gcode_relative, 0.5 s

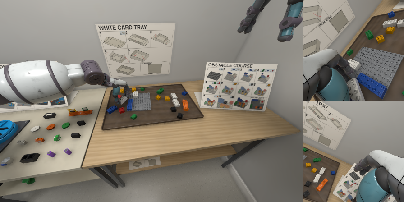R 601 -296 467, 0 0 -100, 100 0 0, 119, tips 21 -14 152, 30 130 154, 6 130 155. L 749 208 81, -1 -1 -100, -91 41 1, 58, tips 21 -18 153, 29 -96 155, 6 -97 154. Base. Head 2 41. Camera 245 3 503, 75 2 -66, 3 -100 0

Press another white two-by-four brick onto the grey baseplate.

T2 G91 G1 X83.0 Y-18.3 Z-5.5 A0.1 B0.4 C22.8 S42.7
